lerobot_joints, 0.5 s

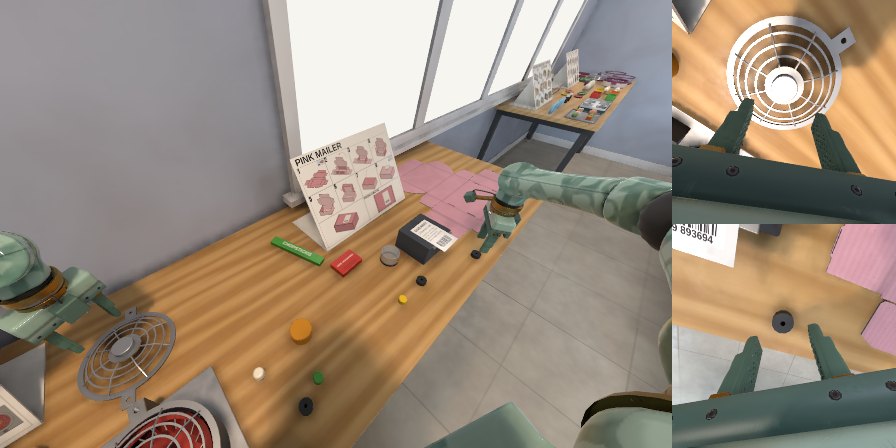R joints 85 68 -103 59 122 -79 -41, 457 -601 867, 0 0 -100, 79 -61 0, 50. L joints 102 55 -114 94 116 -83 -67, 495 343 920, 0 0 -100, 79 -61 0, 62. Torso joints 340. Base. Camera 144 -28 1383, 70 -25 -67, -34 -94 0
{"right_j1.pos": 84.8, "right_j2.pos": 68.4, "right_j3.pos": -103.2, "right_j4.pos": 58.5, "right_j5.pos": 121.8, "right_j6.pos": -78.9, "right_j7.pos": -41.5, "right_grip.pos": 45, "left_j1.pos": 102.0, "left_j2.pos": 55.4, "left_j3.pos": -114.2, "left_j4.pos": 93.6, "left_j5.pos": 115.8, "left_j6.pos": -83.0, "left_j7.pos": -66.6, "left_grip.pos": 56, "t1.pos": 340.1, "forward.pos": 0.0, "left.pos": 0.0, "turn_left.pos": 0.0}

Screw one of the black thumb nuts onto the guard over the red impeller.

{"right_j1.pos": 84.8, "right_j2.pos": 68.4, "right_j3.pos": -103.2, "right_j4.pos": 58.5, "right_j5.pos": 121.9, "right_j6.pos": -78.9, "right_j7.pos": -41.5, "right_grip.pos": 45, "left_j1.pos": 94.0, "left_j2.pos": 53.0, "left_j3.pos": -113.6, "left_j4.pos": 89.0, "left_j5.pos": 109.9, "left_j6.pos": -75.6, "left_j7.pos": -69.8, "left_grip.pos": 56, "t1.pos": 340.0, "forward.pos": 0.0, "left.pos": 0.0, "turn_left.pos": 0.0}
